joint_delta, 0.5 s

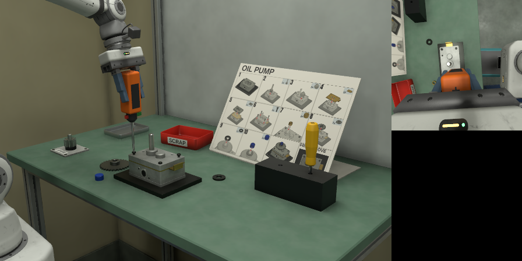R joints -15 3 107 -20 74 106, 472 36 235, 4 -33 -94, -100 -9 -1, 42. Torso joints 448. Camera -182 -963 491, 63 72 -29, 75 -66 -2

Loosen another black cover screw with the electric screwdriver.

R528490483501517463490
